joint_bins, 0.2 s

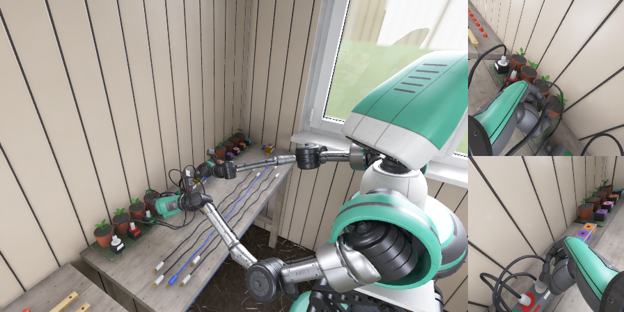R joints 79 11 -79 55 9 -57 148, 782 -54 71, 71 41 -58, 48 -87 -3, 0, tips 19 41 104, 20 54 106, 6 45 62, -10 43 56, -22 42 51. L joints 50 13 -29 71 -14 -49 123, 774 161 85, 78 -45 -44, -46 -88 9, 0, tips 18 -40 107, 19 -54 109, 6 -46 61, -10 -44 55, -22 -43 50. Torso joints 194. Base. Camera 144 680 734, 44 -75 -50, -85 -52 3

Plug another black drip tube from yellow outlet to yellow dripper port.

128 128 128 127 128 128 128 0 128 128 128 128 128 128 128 128 128 128 128 128 128 128 128 128 127 128 126 127 130 129 0 128 126 127 128 130 126 128 129 129 128 128 128 128 128 128 128 128 128 128
